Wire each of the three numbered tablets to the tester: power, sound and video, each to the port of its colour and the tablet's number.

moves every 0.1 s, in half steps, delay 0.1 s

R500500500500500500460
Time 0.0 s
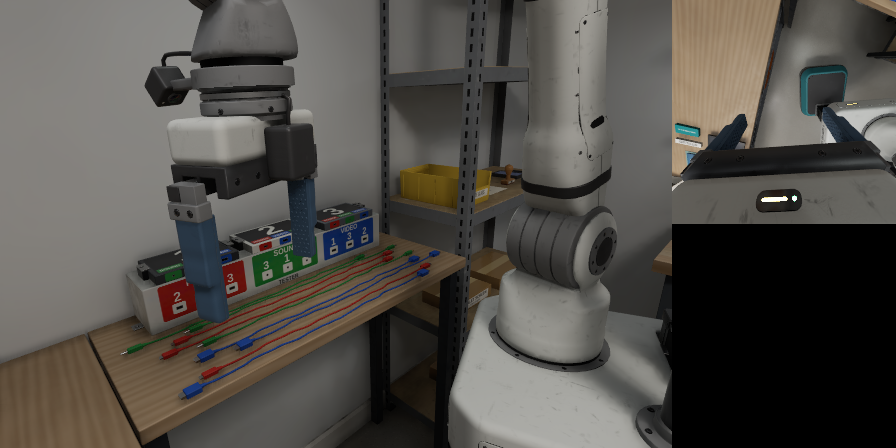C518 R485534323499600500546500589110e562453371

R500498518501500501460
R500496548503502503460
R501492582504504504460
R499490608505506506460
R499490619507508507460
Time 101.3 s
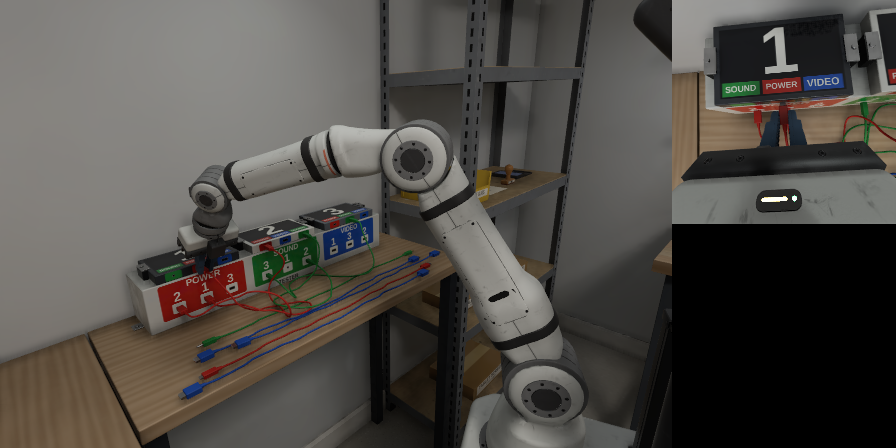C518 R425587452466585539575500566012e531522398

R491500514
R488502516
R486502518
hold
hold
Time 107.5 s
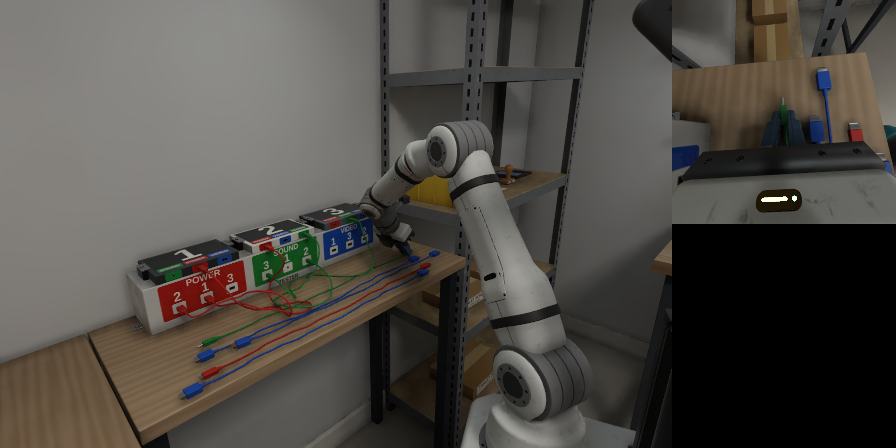C518 R552616532545580540566500425009e557525433

hold
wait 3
R505472490
R507440478
R493424447500494500500
R474432422500484500500
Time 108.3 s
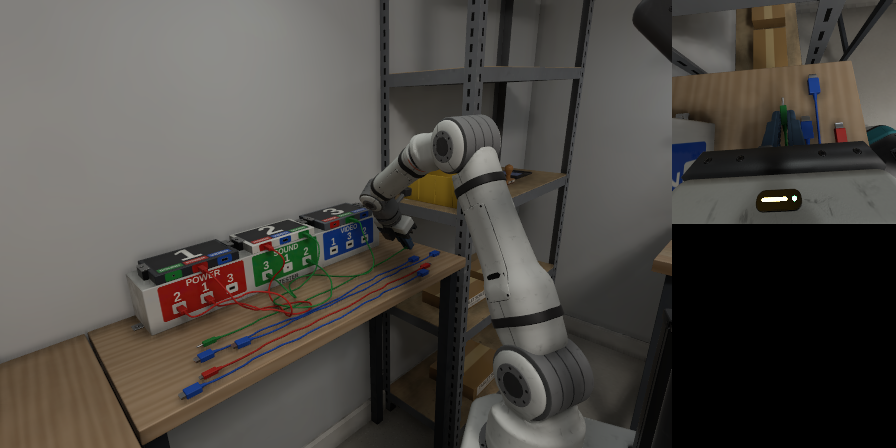C518 R553608528545580540566500425009e559523429

R459450411499468499500
R453470416499454499500
R449482428500448500500
R444486437499446501500
R442490447499446501500
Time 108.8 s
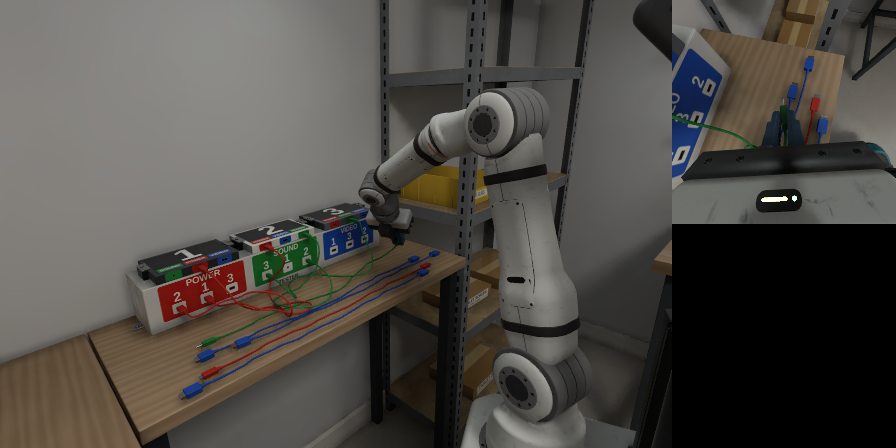C518 R541598506528579554589500454009e566512404

R441492451499446501500
R439492455499446501500
R439494458499446501500
R436494458500446500500
R436494458500446500500
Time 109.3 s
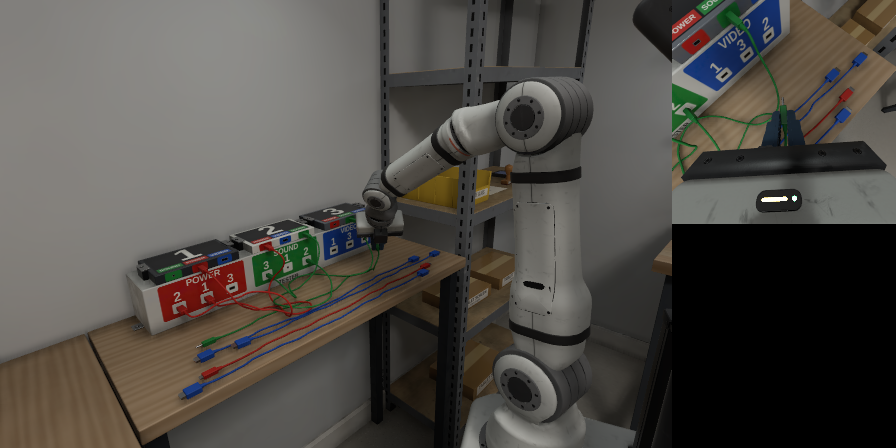C518 R524595494498580560600500504009e573509390

R432494456499444501500
R427494457499444501500
R419492457499446501500
R409490461499448501500
R393494472500460500500
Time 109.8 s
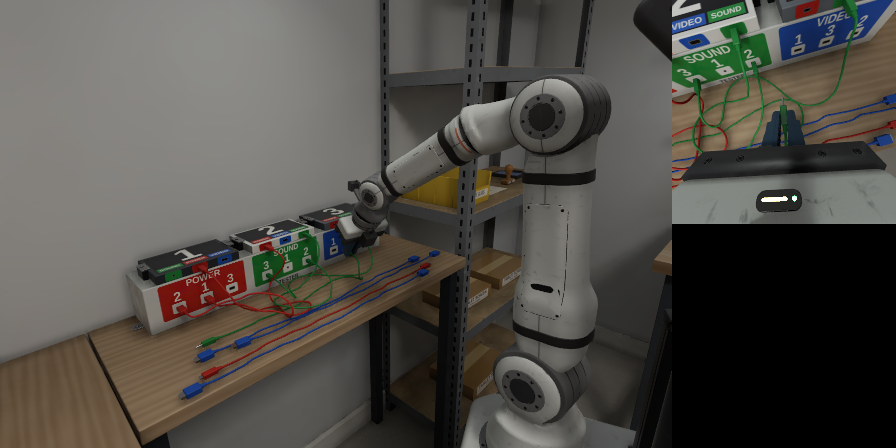C518 R504593482469580552585500553009e575508386

R382504484500476500500
R388534506499488501500
R406558527
R434564534
R460552527
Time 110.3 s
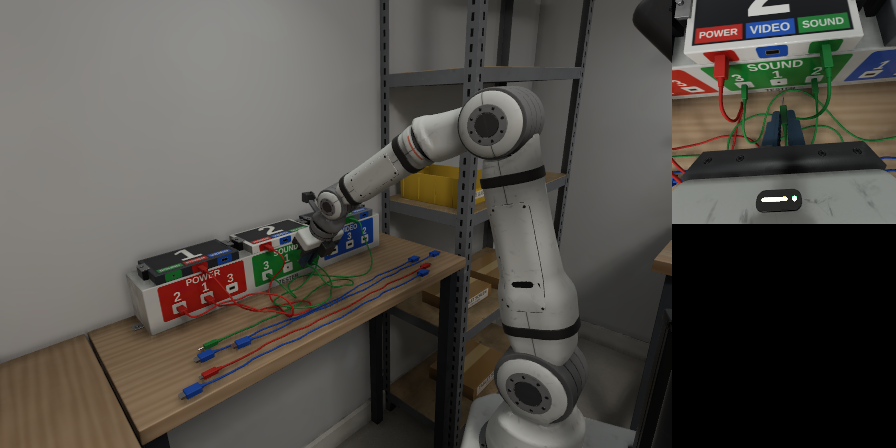C518 R476601483460580545575500566009e561511398

R485528516
R497510505
hold
hold
hold
R498500504503500500500
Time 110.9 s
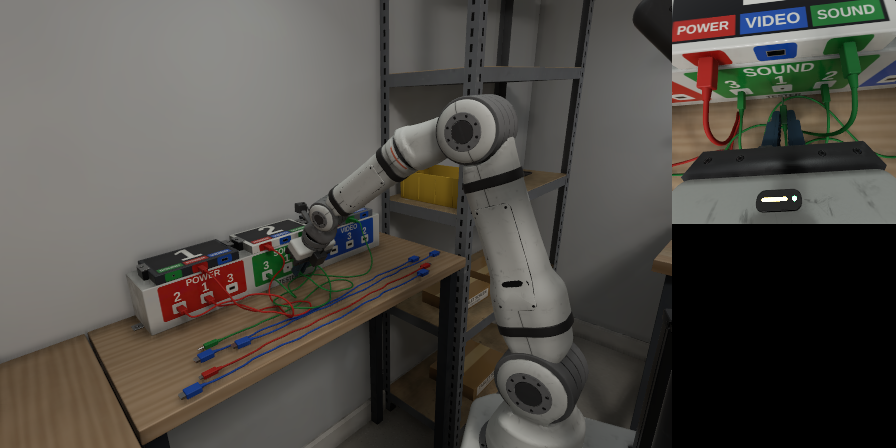C518 R473606485460580546575500566009e555514404

R494500508
R491502511504500502500
R492500509
R493498507
R494498508
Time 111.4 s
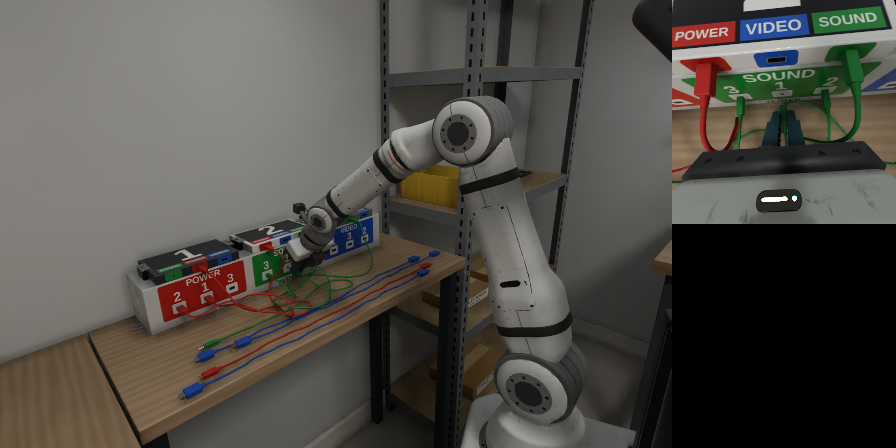C518 R471607487460578548575499566009e554514405

R494500508
R495500507
R494500508
R492500509
R491500511
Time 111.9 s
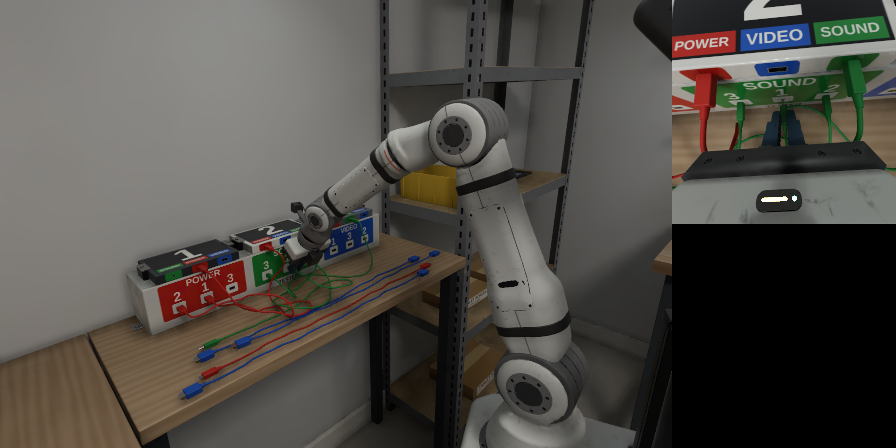C518 R470607489460578547575499566009e552515406

R489502512
R488502513
R486502515
R486502518
hold
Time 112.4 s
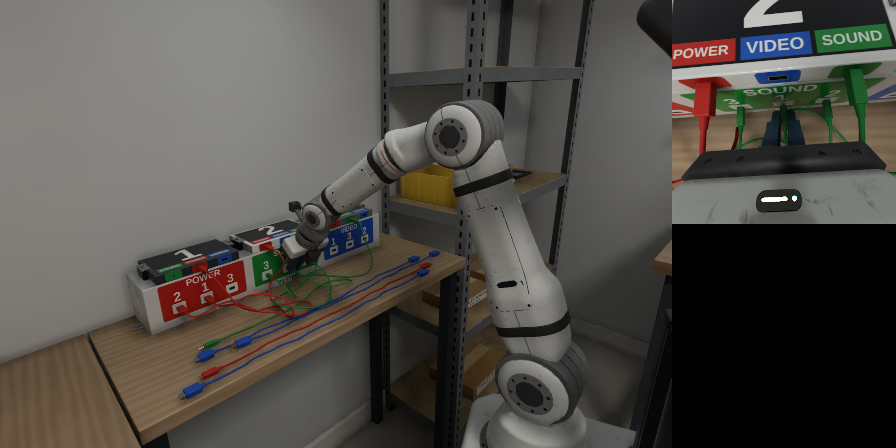C518 R468607490460579547575499566009e551516407

hold
R495500507
R499498501
R500498500
hold
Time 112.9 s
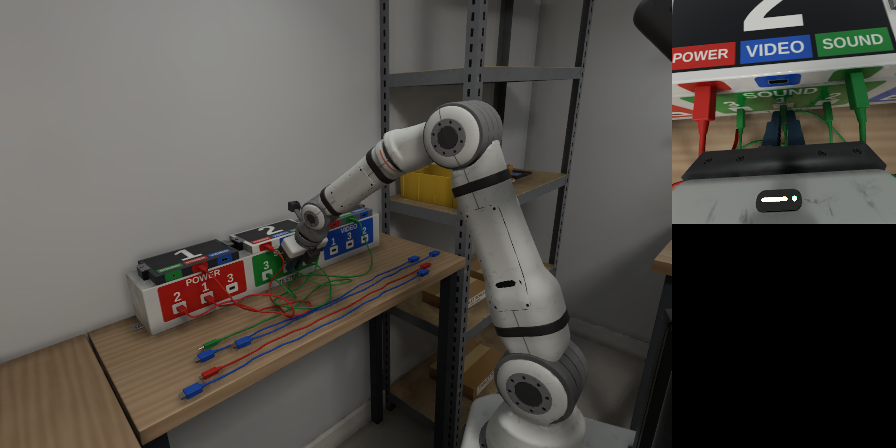C518 R468607491460579547575499566009e551516407

hold
R500498500501500501510
R500498500501500501509
hold
hold
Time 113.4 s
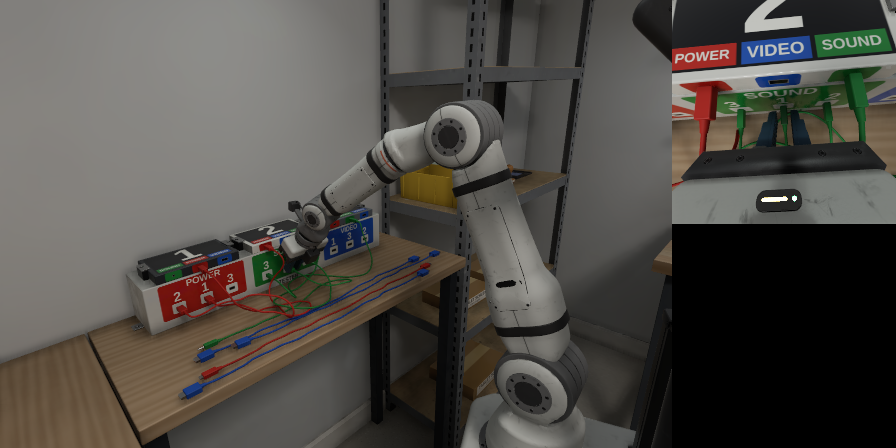C518 R468606491460578548575499566018e551516407

R506486495
R517460483
R528430465499490499500
R533408450499474499500
R520406435499460496500
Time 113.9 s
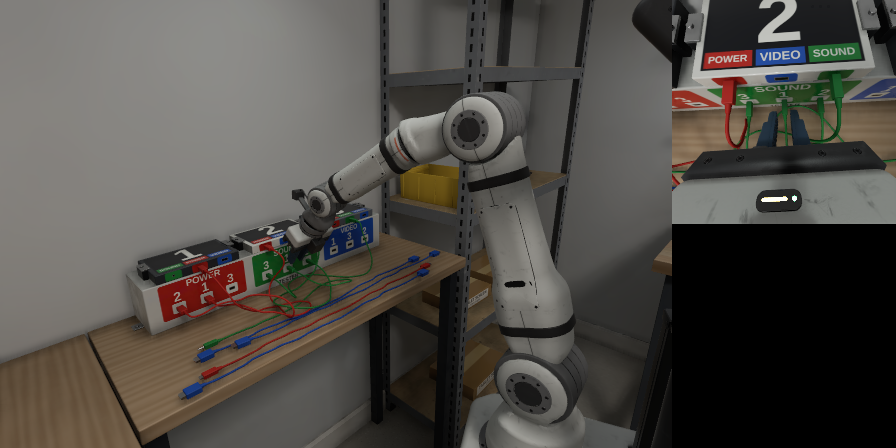C518 R472596485457578545572499570018e557513402

R494418415499452496500
R463444407498448494500
R442470407499446493500
R430490412499444493500
R427498415498444494500
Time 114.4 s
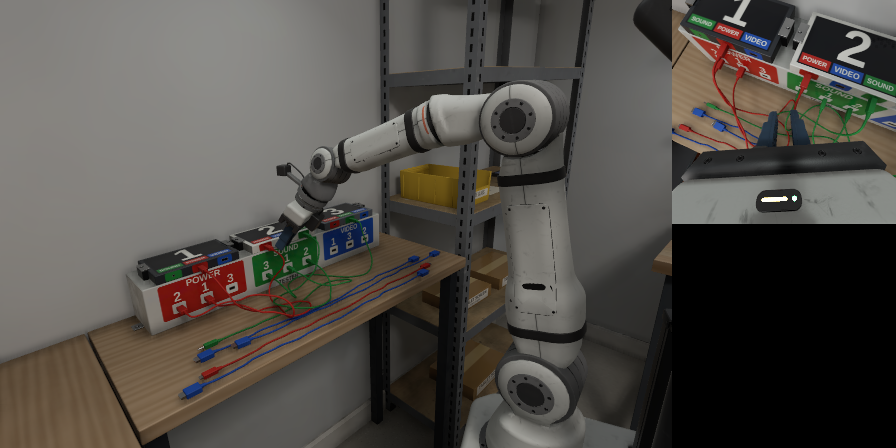C518 R465580463446581522533496594018e567509392

R429502416498446494500
R427502418499446496500
R427504415499444496500
R427506415498444494500
R430522418498446494500
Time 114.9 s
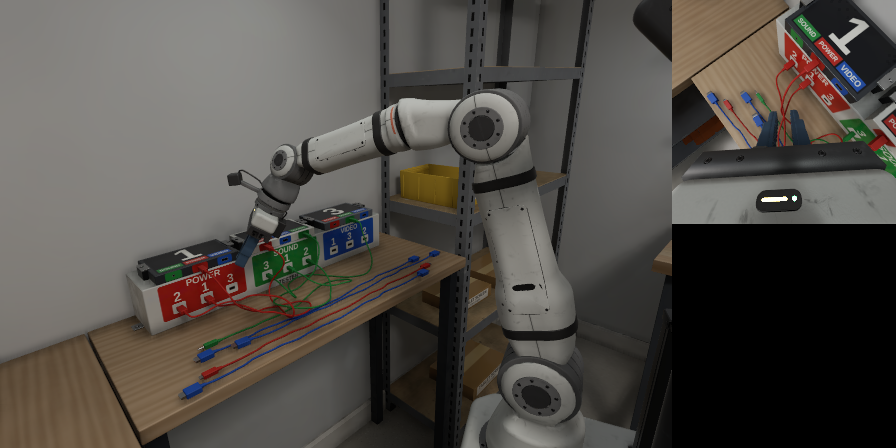C518 R446580440447584493482496598018e556512395

R435552424498448494500
R450582440499452496500
R472608466497458497500
R494606487499470499500
R500586497500486500500
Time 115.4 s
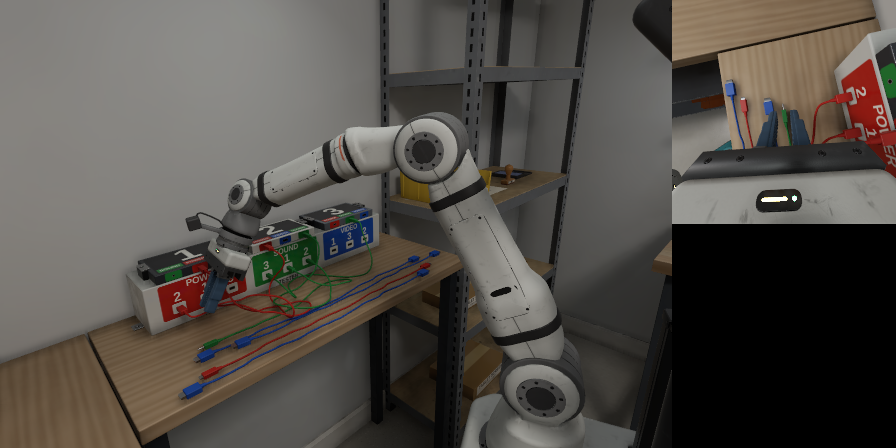C518 R433600424459587471442500581018e538519402

R501552499
hold
R501502501
hold
R500500500
R500506500
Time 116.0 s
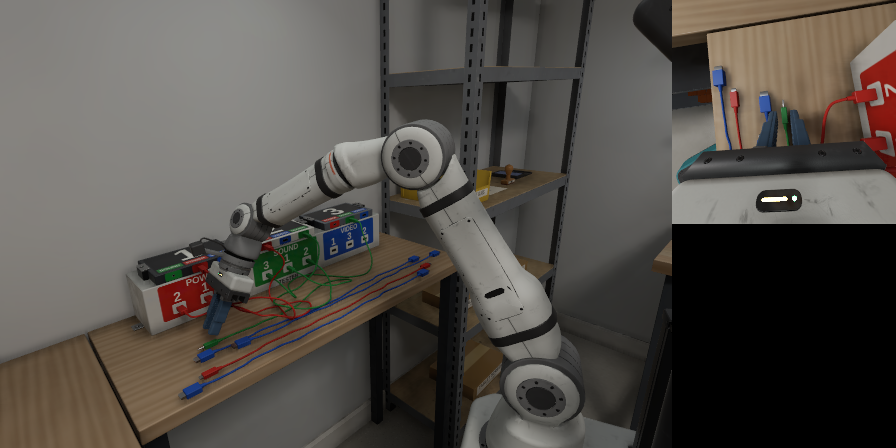C518 R433609424460586470439499579018e533522404

R500518500500496500500
R500526500
R500526500
R500522500
R500518500
